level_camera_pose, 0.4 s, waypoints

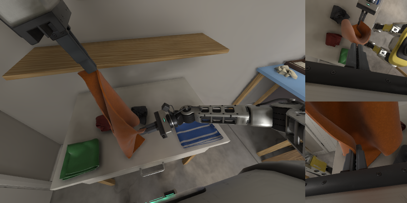R -43 447 219, -92 31 -22, -23 0 97, 3. L -133 120 207, 24 97 10, 39 0 -92, 3. Base. Head -14 49. Camera 1345, 0 75 66, 100 0 0
R489612305408531478477500597003 L467530302524597510539500408003 B500500500 E500500

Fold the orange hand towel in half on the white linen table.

R494601305411540478476500597000 L463530300524597510537500407003
